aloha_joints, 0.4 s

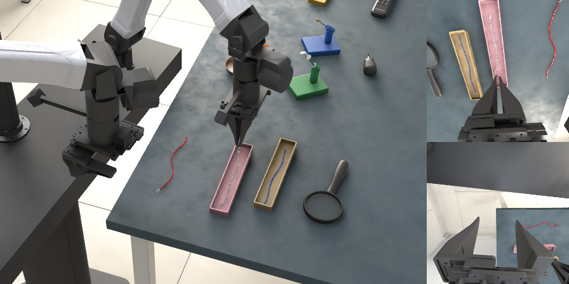R joints 45 6 102 75 87 44, 214 -91 166, -6 1 -100, -1 100 1, 75. L joints 13 23 100 53 89 107, 429 169 78, 6 -3 -100, -100 -7 -6, 6. Camera 779 -829 1104, -27 66 -70, 91 41 3
[0.226, 0.394, 1.754, 0.926, 1.552, 1.872, 0.08, 0.782, 0.099, 1.775, 1.308, 1.520, 0.770, 1.00]

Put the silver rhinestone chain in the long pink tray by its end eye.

[0.139, 0.449, 1.853, 0.806, 1.556, 1.824, 0.05, 0.782, 0.099, 1.775, 1.308, 1.520, 0.770, 1.00]
